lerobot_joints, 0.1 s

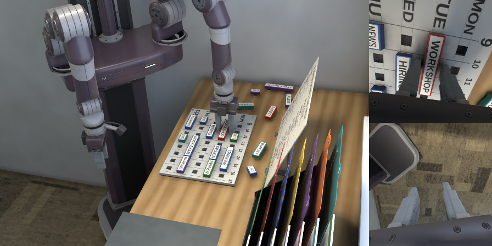R joints 0 51 6 134 0 -12 116, 317 -188 77, 0 0 -100, 90 -43 0, 42. L joints 22 17 82 78 2 3 -67, 290 282 21, 0 0 -100, 67 75 0, 35. Torso joints 809. Base. Camera 1584 -374 1106, -75 29 -59, 41 91 -8
{"right_j1.pos": -0.1, "right_j2.pos": 51.4, "right_j3.pos": 6.3, "right_j4.pos": 134.1, "right_j5.pos": -0.2, "right_j6.pos": -11.9, "right_j7.pos": 115.8, "right_grip.pos": 45, "left_j1.pos": 22.3, "left_j2.pos": 16.6, "left_j3.pos": 81.9, "left_j4.pos": 78.3, "left_j5.pos": 2.5, "left_j6.pos": 3.1, "left_j7.pos": -66.6, "left_grip.pos": 37, "t1.pos": 808.6, "forward.pos": 0.0, "left.pos": 0.0, "turn_left.pos": 0.0}

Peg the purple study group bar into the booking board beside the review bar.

{"right_j1.pos": -0.2, "right_j2.pos": 51.4, "right_j3.pos": 6.3, "right_j4.pos": 134.2, "right_j5.pos": -0.2, "right_j6.pos": -12.0, "right_j7.pos": 115.8, "right_grip.pos": 45, "left_j1.pos": 25.1, "left_j2.pos": 12.2, "left_j3.pos": 80.8, "left_j4.pos": 82.3, "left_j5.pos": 1.9, "left_j6.pos": 4.7, "left_j7.pos": -66.3, "left_grip.pos": 37, "t1.pos": 808.6, "forward.pos": 0.0, "left.pos": 0.0, "turn_left.pos": 0.0}
